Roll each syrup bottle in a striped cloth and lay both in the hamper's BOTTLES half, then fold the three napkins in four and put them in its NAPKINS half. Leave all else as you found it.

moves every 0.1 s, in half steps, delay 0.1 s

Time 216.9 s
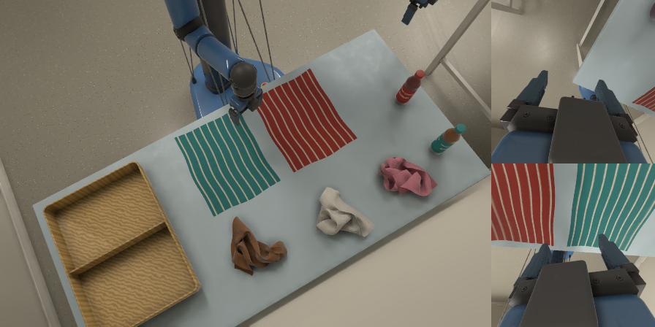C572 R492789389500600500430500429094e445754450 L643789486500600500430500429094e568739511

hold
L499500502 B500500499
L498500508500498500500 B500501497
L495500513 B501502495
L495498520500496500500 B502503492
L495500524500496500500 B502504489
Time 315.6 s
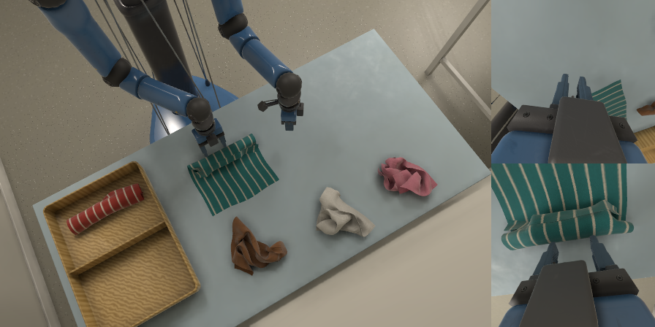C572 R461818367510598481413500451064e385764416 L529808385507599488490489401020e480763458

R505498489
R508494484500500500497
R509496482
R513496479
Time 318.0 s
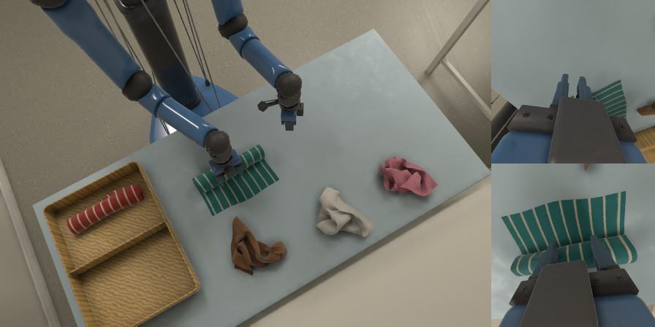C572 R477818340510598482413500451066e407756398 L529808385507599488490489401020e480763458

hold
R497492505
R496486509
R494484513
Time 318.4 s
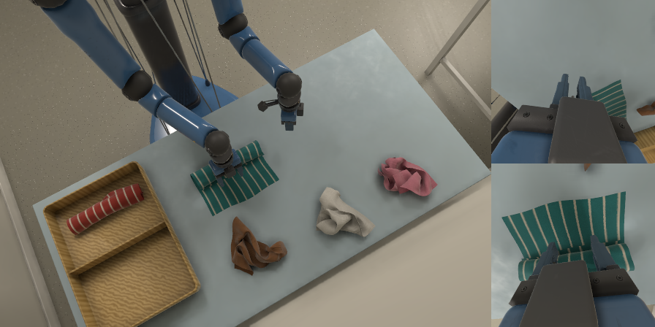C572 R477817340510598481413500451066e406757399 L529808385507599488490489401020e480763458

R489484517
R481490533498500499500
R472498551496500498500
R469500558496500498500
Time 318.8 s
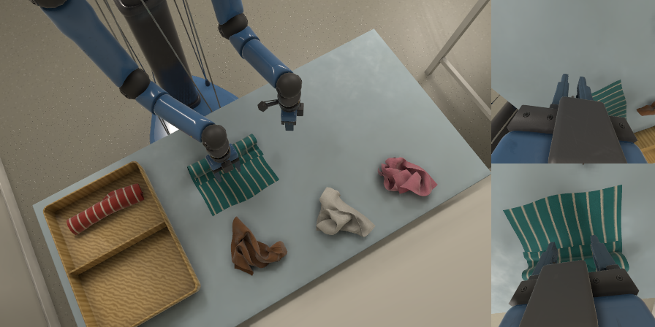C572 R474814344510598481413500451066e403759402 L529808385507599488490489401020e480763458

R469502554496500498500
R480506535
R492512516
R498516508
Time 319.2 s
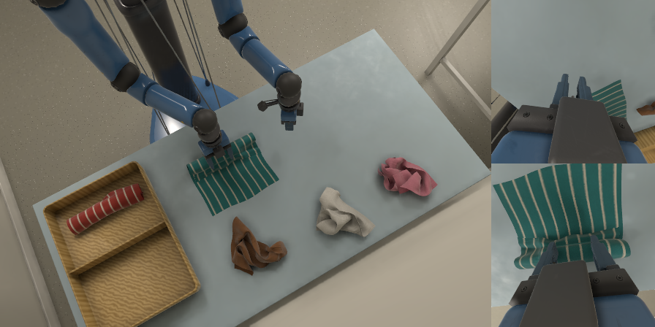C572 R468815356512597478413500451066e393762410 L529808386507599488490489401020e480763458

R497518505
R498514504
R496512503
R499508497
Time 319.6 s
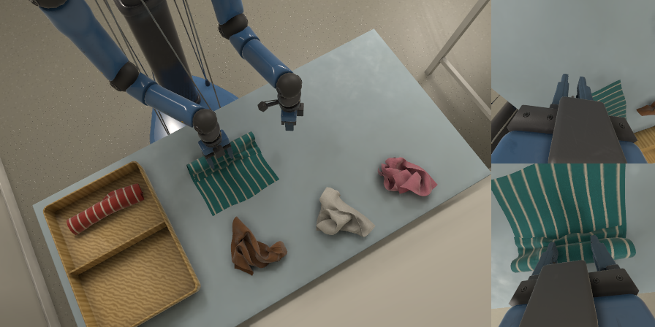C572 R468818356512597478413500451066e393763411 L529808385507599488490489401020e480763458

R503504490
R508500484
R513496479
R513494478
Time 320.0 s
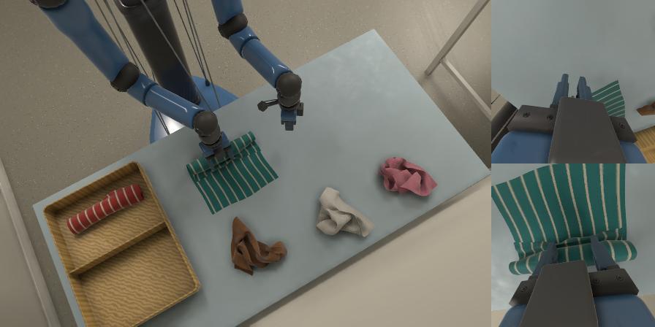C572 R468818355511597479413500451066e394762410 L529808385507599488490489401020e480763458

R513494475
R513494473
R516494472
R517494471
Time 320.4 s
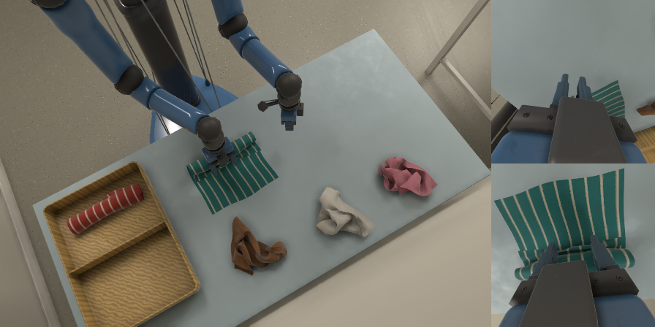C572 R472817349511597479413500451066e398761406 L529808385507599488490489401020e480763458

R515494470
R516494468
R517496471
R517496471
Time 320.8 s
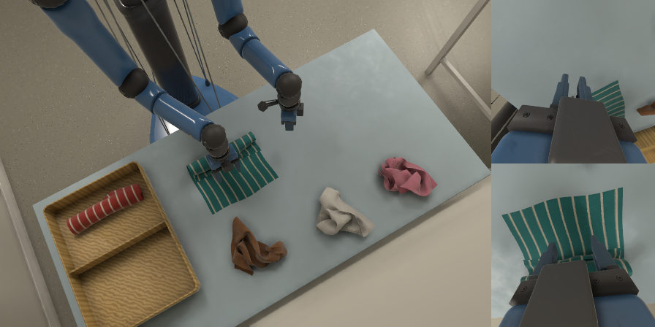C572 R475816342511597479413500451066e403758401 L529808385507599488490489401020e480763458

R514496471
R513498473
R514500476
R513502478
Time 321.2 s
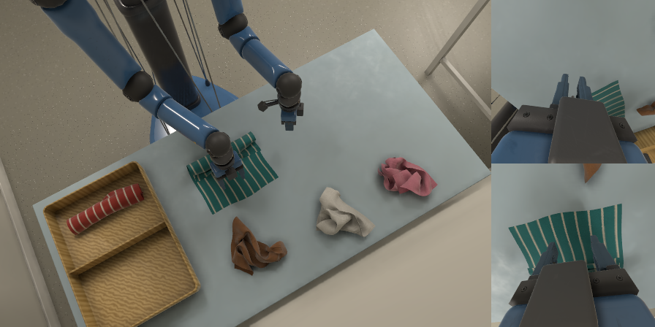C572 R479816336511597479413499451066e408755397 L529808385507599488490489401020e480763458

R511502479
R509502482
R507502486
R504502491
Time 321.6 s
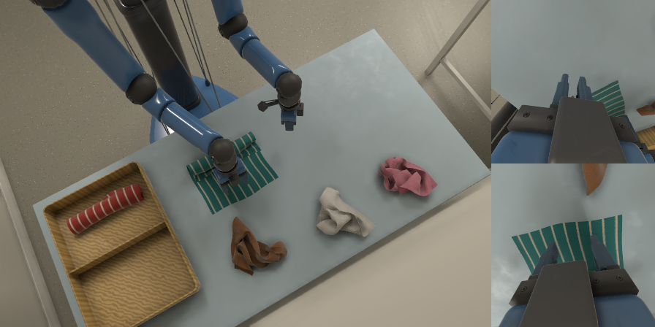C572 R481817331511597479413500451066e412752393 L529808385507599488490489401020e480763458

hold
hold
hold
R500492500
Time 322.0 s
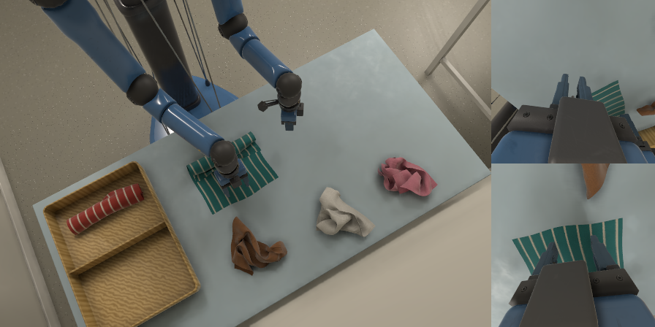C572 R482817330511597479413500451066e413752392 L529808385507599488490489401020e480763458

R500486500
R500482500
R499480502
R494480513
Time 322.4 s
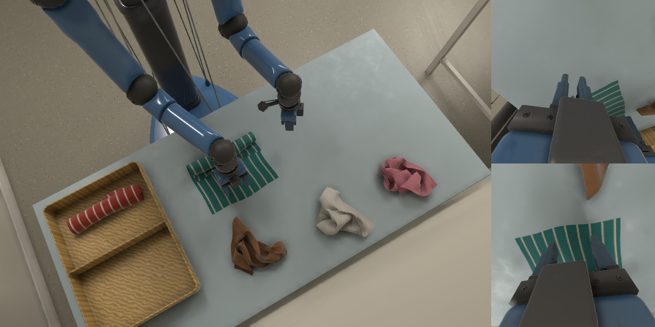C572 R482814330512597479413500451066e413752392 L529808385507599488490489401020e480763458

R485486530
R474492547
R466498563502500501500
R458500575
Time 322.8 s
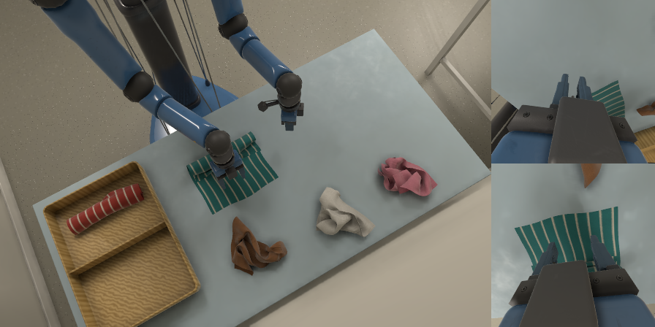C572 R477811340511597479413500451066e406757399 L529808385507599488490489401020e480763458

R454500582502500501500
R452502586504500502500
R454502582
R462500571504500502500
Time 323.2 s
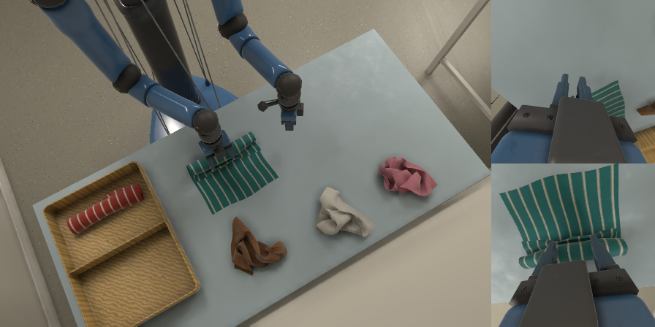C572 R468811356511597480413500451066e396762408 L529808385507599488490489401020e480763458

R469500558
R478508538
R487514522
R494518513
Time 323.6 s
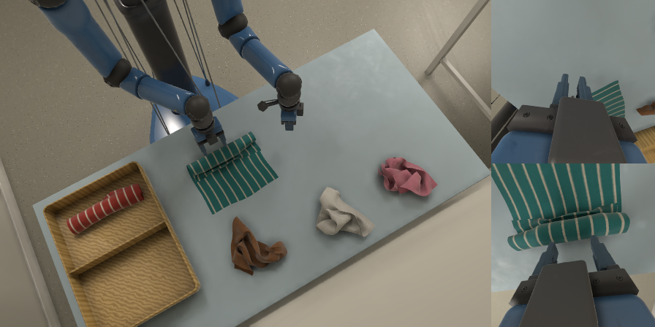C572 R461813367510598482413500451066e385764416 L529808385507599488490489401020e480763458

R496520509
R498520504
R500518500
R501516498
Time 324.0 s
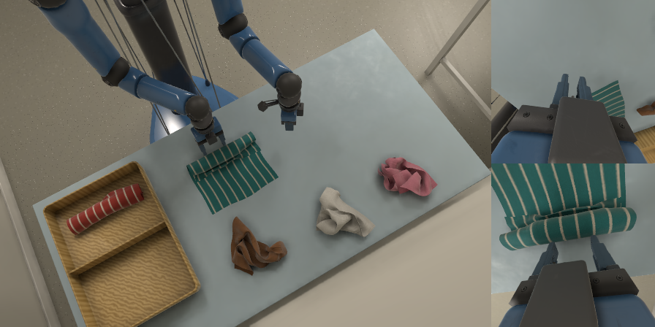C572 R461817368510598482413500451066e384764417 L529808385507599488490489401020e480763458

R503512495
R504504491
R506498487
R511494483
